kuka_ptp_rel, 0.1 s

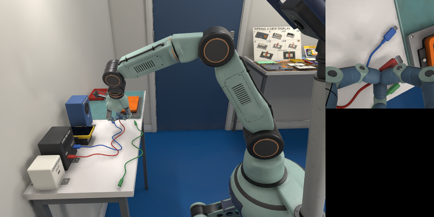R joints 13 12 88 -20 58 133, 518 -197 50, 10 -36 -93, -74 -65 18, 0, tips 0 -6 133, 6 5 131, -7 5 134. Torso joints 72. Base. Camera 352 607 516, -3 -88 -47, -100 4 -2

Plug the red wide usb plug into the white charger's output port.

PTP_REL {A1 -2.19, A2 -1.12, A3 0.42, A4 -0.47, A5 -0.50, A6 -2.33}
